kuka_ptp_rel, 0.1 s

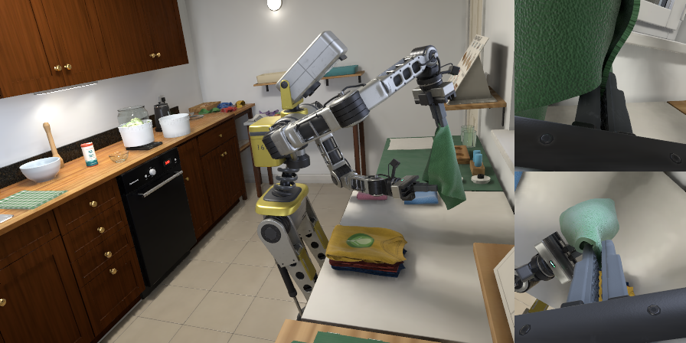R joints 114 24 -87 72 102 -94 1, 537 -100 1197, 23 12 -96, 75 -66 10, 5. L joints 20 0 -53 91 -71 -31 80, 519 -107 986, 90 -40 16, -40 -92 -1, 3. Torso joints 432. Base. Camera 491 -1386 1501, -40 86 -31, 92 37 -14

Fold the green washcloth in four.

R: PTP_REL {A1 0.20, A2 -0.37, A3 -0.25, A4 -0.11, A5 -0.13, A6 -0.37, A7 1.45}
R: GRIP(6.8)
L: PTP_REL {A1 0.06, A2 1.21, A3 -0.17, A4 1.55, A5 2.91, A6 0.14, A7 -1.97}
L: GRIP(0.2)
